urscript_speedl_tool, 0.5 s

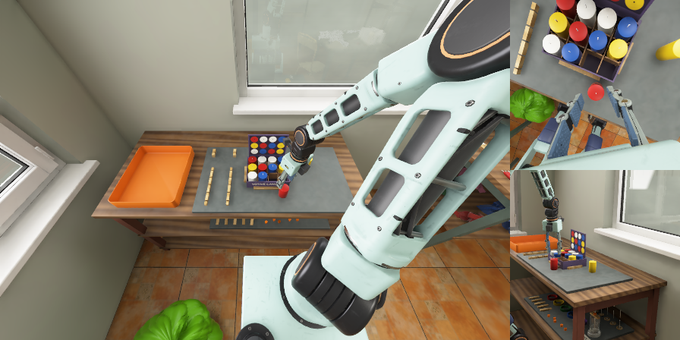R 134 602 419, -9 99 11, 79 0 62, 55. Base. Head 0 52. Camera 736, 0 78 62, 100 0 0

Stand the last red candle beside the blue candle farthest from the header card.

speedl(in_tool([-0.014, 0.003, 0.024, 0.00, 0.00, 0.00]), a=5)
rq_move(154)
set_base([0.000, 0.000, 0.000])
set_head([0.00, 0.00])
